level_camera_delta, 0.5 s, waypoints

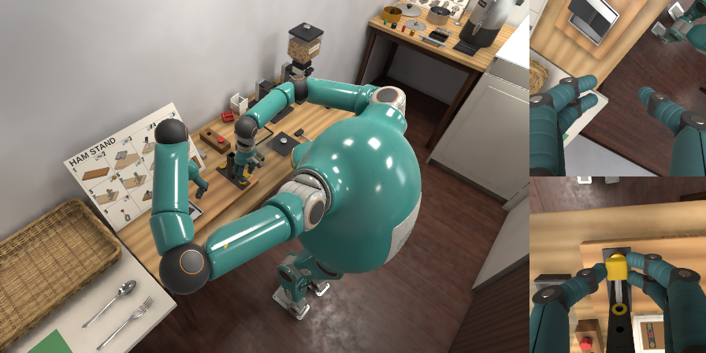R -31 945 752, 0 100 -1, -68 -1 -73, 18, tips 0 -19 145, 12 16 146, -12 17 146. L -188 756 526, 0 100 1, 100 0 -9, 44, tips 0 31 146, 12 -30 147, -12 -30 147. Base. Camera 1059, 3 79 62, 100 -4 0

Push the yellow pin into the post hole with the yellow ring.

R496499505499500500485t500520491i500486494m500486494 L500500500500500500499t500500500i500500500m500500500
